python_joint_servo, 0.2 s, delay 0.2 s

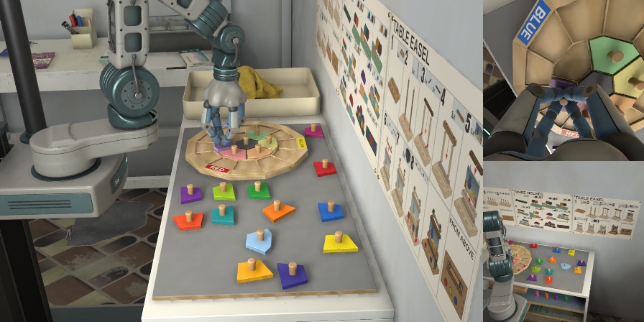R joints -20 -8 -2 139 -2 47 89, 415 168 50, -8 -2 -100, 50 -87 -2, 7, tips 0 -12 156, 12 0 156, 0 15 156, -14 0 156. Torso joints 522. Base. Camera 490 -1137 655, -2 89 -46, 100 1 -3
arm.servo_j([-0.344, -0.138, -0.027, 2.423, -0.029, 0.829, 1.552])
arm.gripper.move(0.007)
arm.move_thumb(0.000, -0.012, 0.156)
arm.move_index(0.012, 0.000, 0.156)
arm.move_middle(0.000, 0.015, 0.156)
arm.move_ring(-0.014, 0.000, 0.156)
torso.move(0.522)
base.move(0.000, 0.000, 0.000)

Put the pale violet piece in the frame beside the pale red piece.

arm.servo_j([-0.368, -0.157, -0.081, 2.500, 0.027, 0.738, 1.558])
arm.gripper.move(0.000)
arm.move_thumb(0.000, -0.002, 0.151)
arm.move_index(-0.007, 0.001, 0.145)
arm.move_middle(0.000, -0.005, 0.144)
arm.move_ring(0.005, 0.001, 0.145)
